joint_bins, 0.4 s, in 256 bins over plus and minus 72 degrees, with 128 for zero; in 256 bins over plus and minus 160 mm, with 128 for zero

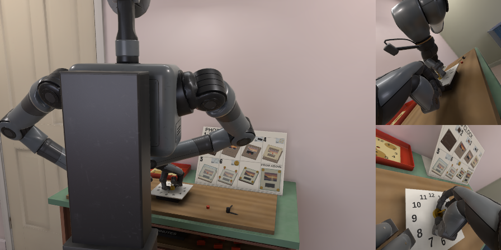R joints 49 34 -95 114 27 -107 151, 401 -63 871, 0 0 -100, 61 -79 0, 9, tips 16 28 107, 25 62 109, 6 45 64, -13 42 57. L joints 26 62 -85 108 27 23 9, 378 35 873, 16 -60 -79, -20 76 -62, 0, tips 23 -44 81, 23 -47 124, 6 -44 75, -13 -40 66. Torso joints 774. Base. Camera -789 -277 1406, 97 12 -21, 13 -99 1

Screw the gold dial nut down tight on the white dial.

128 129 128 129 127 128 127 31 126 121 131 129 136 132 128 128 128 128 128 128 128 128 128 128 128 128 128 0 128 128 128 128 128 128 128 128 128 128 128 128 128 128 128 128
